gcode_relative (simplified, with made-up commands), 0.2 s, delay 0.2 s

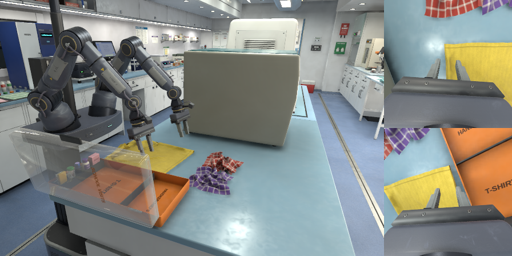R 532 -118 112, 26 -1 -96, -34 -94 -8, 39. L 592 158 107, 27 -3 -96, -24 -97 -4, 38. Base. Camera 1077 -946 579, -35 87 -34, 93 38 2

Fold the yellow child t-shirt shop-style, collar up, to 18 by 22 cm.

T1 G91 G1 X15.4 Y-2.4 Z-6.3 A-0.6 B-0.4 C3.5 S38.9
T2 G91 G1 X10.0 Y-1.8 Z-4.4 A0.0 B-0.8 C2.2 S40.2
